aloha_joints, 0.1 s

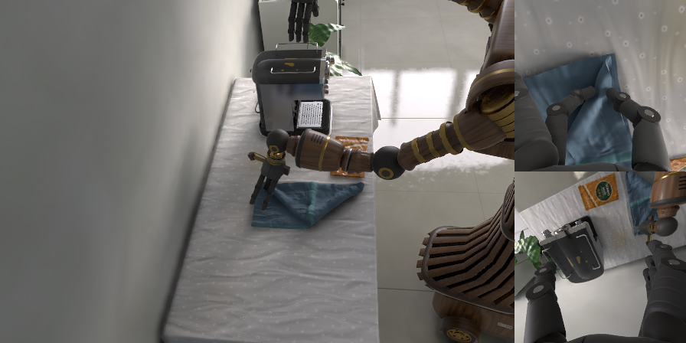R joints 111 -22 6 8 -115 -66, 666 26 520, 0 0 -100, 0 100 0, 126, tips 0 -75 145, 23 74 147, 0 74 147, -23 74 147. L joints 43 4 53 4 -84 83, 729 277 28, 21 -1 -98, -7 -100 0, 14, tips 0 18 145, 23 -103 129, 0 -14 147, -23 -102 129. Torso joints 727. Camera 150 1282 1290, 37 -59 -71, -90 -42 -12
[0.753, 0.073, 0.926, 0.074, -1.470, 1.456, 0.11, 0.000, 0.018, 0.145, 0.023, -0.103, 0.129, 0.000, -0.014, 0.147, -0.023, -0.102, 0.129, 1.934, -0.384, 0.103, 0.147, -2.009, -1.147, 1.00, 0.000, -0.075, 0.145, 0.023, 0.074, 0.147, 0.000, 0.074, 0.147, -0.023, 0.074, 0.147, 0.727]

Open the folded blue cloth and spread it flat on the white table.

[0.753, 0.073, 0.925, 0.073, -1.469, 1.456, 0.04, 0.000, 0.013, 0.145, 0.023, -0.103, 0.129, 0.000, -0.009, 0.147, -0.023, -0.103, 0.129, 1.932, -0.384, 0.105, 0.147, -2.010, -1.147, 1.00, 0.000, -0.075, 0.145, 0.023, 0.074, 0.147, 0.000, 0.074, 0.147, -0.023, 0.074, 0.147, 0.727]
